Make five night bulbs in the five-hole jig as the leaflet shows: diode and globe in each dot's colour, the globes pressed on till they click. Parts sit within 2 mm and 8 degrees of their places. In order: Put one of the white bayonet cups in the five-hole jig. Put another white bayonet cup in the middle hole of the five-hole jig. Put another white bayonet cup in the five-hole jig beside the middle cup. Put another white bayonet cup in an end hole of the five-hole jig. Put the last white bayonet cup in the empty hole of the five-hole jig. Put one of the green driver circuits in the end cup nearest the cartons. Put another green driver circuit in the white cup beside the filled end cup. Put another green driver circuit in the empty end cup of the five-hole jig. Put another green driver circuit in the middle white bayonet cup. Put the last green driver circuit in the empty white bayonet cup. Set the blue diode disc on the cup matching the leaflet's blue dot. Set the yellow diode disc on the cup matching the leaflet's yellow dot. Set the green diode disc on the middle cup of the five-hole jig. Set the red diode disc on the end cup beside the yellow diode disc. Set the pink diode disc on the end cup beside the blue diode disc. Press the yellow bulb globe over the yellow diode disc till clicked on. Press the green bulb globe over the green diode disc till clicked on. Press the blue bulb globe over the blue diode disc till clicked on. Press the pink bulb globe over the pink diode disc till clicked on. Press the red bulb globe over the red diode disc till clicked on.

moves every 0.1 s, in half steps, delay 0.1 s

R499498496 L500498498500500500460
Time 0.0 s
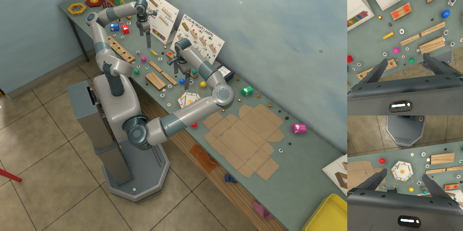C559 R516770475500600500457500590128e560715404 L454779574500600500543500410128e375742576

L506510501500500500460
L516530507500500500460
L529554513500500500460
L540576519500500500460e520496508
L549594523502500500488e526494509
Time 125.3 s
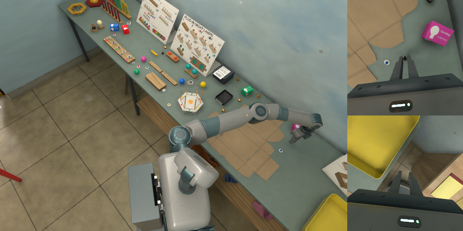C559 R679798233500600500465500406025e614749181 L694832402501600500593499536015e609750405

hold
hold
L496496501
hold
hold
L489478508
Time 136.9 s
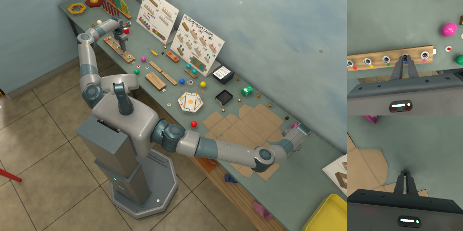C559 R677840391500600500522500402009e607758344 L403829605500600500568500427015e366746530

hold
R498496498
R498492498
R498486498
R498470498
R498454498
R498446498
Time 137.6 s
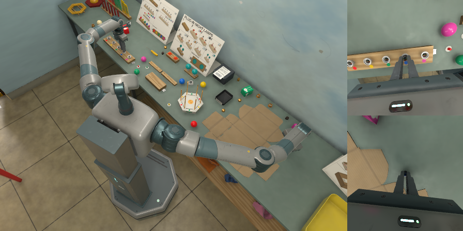C559 R677838390500600500522500402009e607757344 L403829605500600500568500427015e366746530

R498448498
R498464498
hold
hold
hold
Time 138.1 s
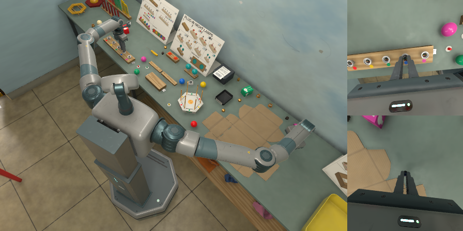C559 R677829390500600500522500402009e606755342 L403829605500600500568500427015e366746530

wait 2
L500500498
L500504498
L500510498
L498512498
L498514498
hold
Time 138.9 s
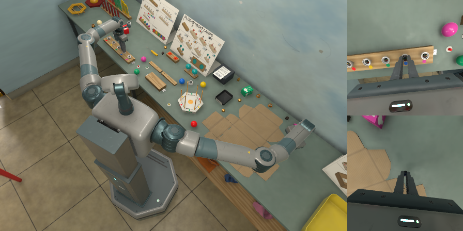C559 R677829390500600500522500402009e606755343 L403830605500600500568500427015e367747530

hold
L498500498
hold
hold
L498500498500500500514
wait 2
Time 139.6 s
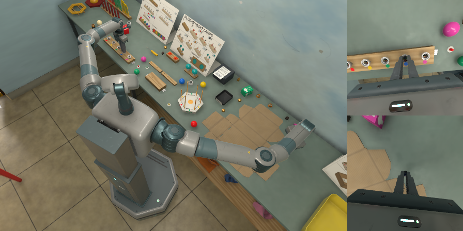C559 R677829390500600500522500402009e606755342 L403832605500600500568500427017e367747530

hold
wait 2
L502476491
L510456480
L531454451
L554466422500500498496e468474490
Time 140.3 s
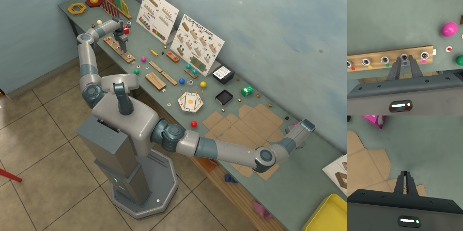C559 R677829391500600500522500402009e606755343 L404829604500600500568500427029e365746529

L575482394e467474488
L586488377
L590494366
L594494364
L594494364e509488502
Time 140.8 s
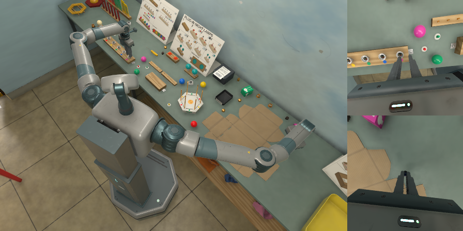C559 R677829390500600500522500402009e607755343 L420824583500600501568501427025e357741526

L596494363e526486509
L596494363e537488513
L595496361e550490517
L595496361e561490519
L594498364e573490521
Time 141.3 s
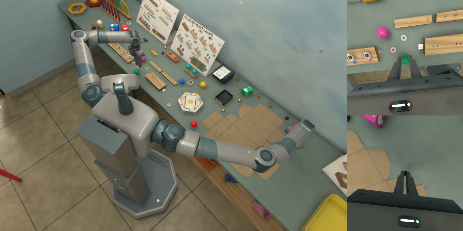C559 R677829390500600500522500402009e607754343 L441823555500600501568501427025e361738527

L594498364
L594500364
L596502363
L596502363e623496517
L594504364e633494511
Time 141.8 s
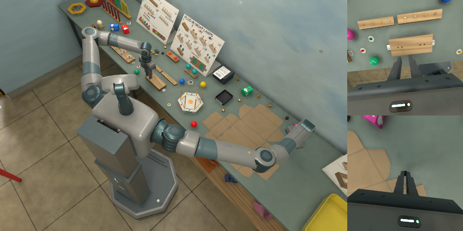C559 R677829390500600500522500402009e607755343 L462823527500600501568501427025e379736532

L592504364
L592506364
L592506366
L586506375e647506480
L576504390
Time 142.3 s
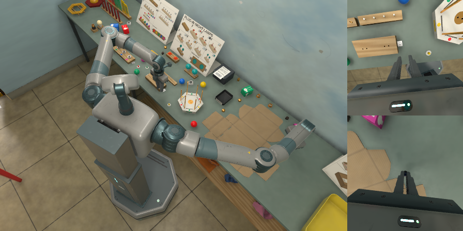C559 R677829390500600500522500402009e606755342 L483825498500600501568501427025e409736533

L560504409
L546504430
L526502456
hold
hold
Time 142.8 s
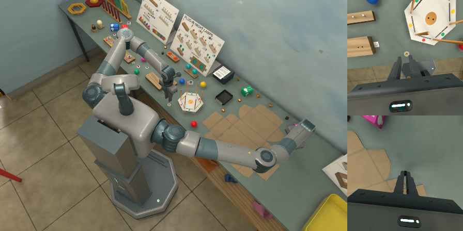C559 R677829390500600500522500402009e606754342 L496826480500600500568500427025e430736529

hold
hold
hold
L498524500
L498552500
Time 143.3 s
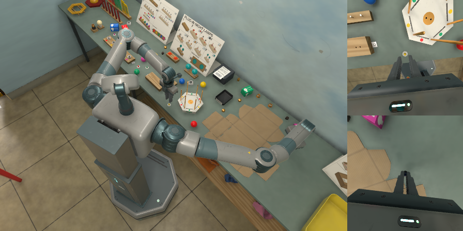C559 R677829390500600500522500402009e606754342 L497826479500600500568500427025e431737529

L498570500
L498570500
L498550500
L498530498
hold
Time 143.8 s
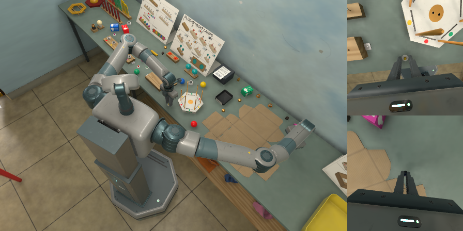C559 R677829390500600500522500402009e606754342 L497839479500600500568500427025e432746529

hold
hold
L498498498500500500475
hold
hold
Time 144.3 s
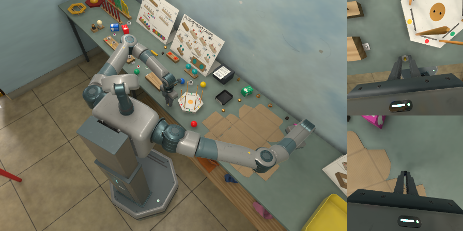C559 R677829390500600500522500402009e606754342 L497840479500600500568500427009e432747529

L498498500
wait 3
L498494498e507490497
L498486498
L498470498
L498456498
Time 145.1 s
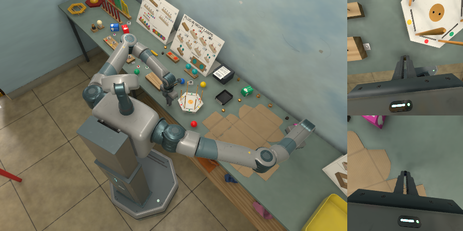C559 R677829390500600500522500402009e606754342 L497839479500600500568500427008e433745529

L498448500
L498450500
L498466498
hold
hold
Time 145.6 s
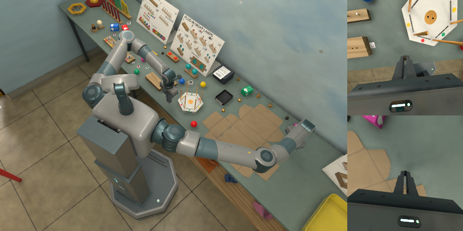C559 R677829390500600500522500402009e606754342 L497830479500600500568500427008e431739529

hold
R491478504 L496478509
R481462510 L492460524
R456456523 L488456553
R432464538 L483466579
R417476546 L484480587
